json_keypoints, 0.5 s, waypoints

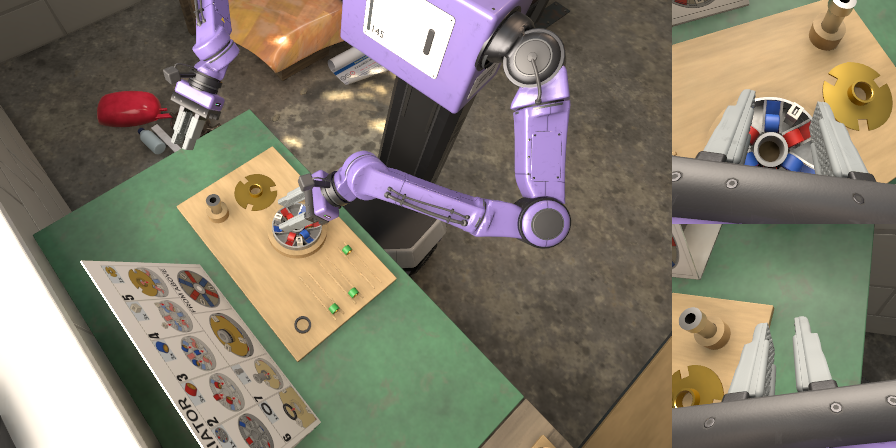R 544 -249 910, 75 15 -64, 20 -98 0, 21. L 504 28 871, 55 -51 -66, -67 -74 0, 50. Base. Camera 791 377 1714, -36 -27 -89, -67 74 5
{"right": {"points": [454.4, -267.5, 987.4, 540.2, -229.3, 910.1, 548.3, -269.0, 910.0]}, "left": {"points": [437.2, 88.9, 950.1, 480.3, 2.1, 871.2, 527.1, 53.5, 870.9]}, "base": [0.0, 0.0, 0.000]}

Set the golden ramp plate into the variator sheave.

{"right": {"points": [454.5, -267.9, 987.3, 540.2, -229.1, 910.1, 548.5, -268.7, 910.0]}, "left": {"points": [419.2, -7.2, 935.0, 449.0, -100.6, 857.5, 503.4, -57.2, 857.4]}, "base": [-0.3, 0.0, 0.000]}
